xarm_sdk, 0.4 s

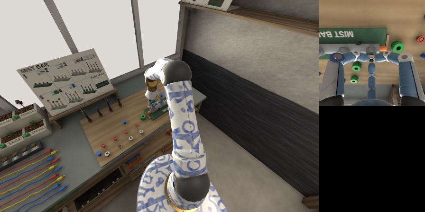R 583 -30 854, 0 0 -100, 20 98 0, 18, tips 0 -18 132, 14 8 132, -14 8 132. Base. Camera 14 125 1515, 62 -22 -75, -34 -94 0
arm.set_servo_cartesian([583.2, -29.9, 854.3, 179.8, 0.1, 168.6])
arm.set_gripper_position(106)
arm.move_thumb(0.0, -18.2, 131.9)
arm.move_index(14.2, 8.0, 131.9)
arm.move_middle(-14.2, 8.0, 131.9)
base.move(0.0, 0.0, 0.0)

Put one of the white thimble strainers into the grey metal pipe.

arm.set_servo_cartesian([583.9, -30.1, 845.3, 179.8, 0.2, 168.6])
arm.set_gripper_position(92)
arm.move_thumb(0.0, -16.7, 131.9)
arm.move_index(13.2, 7.1, 131.1)
arm.move_middle(-13.2, 7.1, 131.1)
